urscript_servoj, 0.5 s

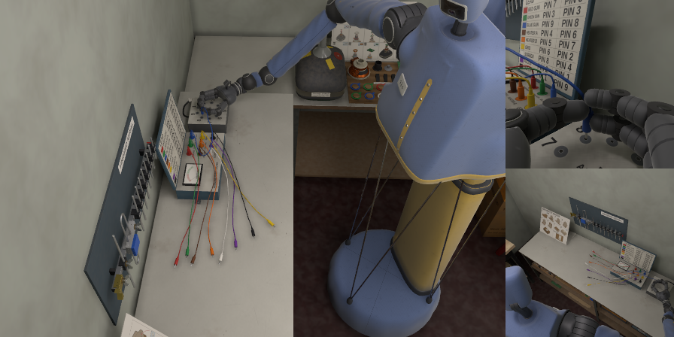R joints -2 66 -37 83 29 29 154, 746 -617 911, 91 42 -3, 42 -91 4, 0, tips 0 -12 159, 15 3 160, -15 11 161. Torso joints 866. Base. Camera 898 1048 2503, -14 -62 -77, -97 24 -2
servoj([-0.0338, 1.1559, -0.6538, 1.4492, 0.5006, 0.4980, 2.6922])
rq_move(255)
set_thumb([0.000, -0.012, 0.159])
set_index([0.015, 0.003, 0.160])
set_middle([-0.015, 0.011, 0.161])
set_torso([0.866])
set_base([0.000, 0.000, 0.0000])

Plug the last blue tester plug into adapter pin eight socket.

servoj([-0.0199, 1.1336, -0.6564, 1.4274, 0.4884, 0.5055, 2.6875])
set_thumb([0.000, 0.008, 0.144])
set_index([0.015, -0.012, 0.149])
set_middle([-0.015, -0.008, 0.150])
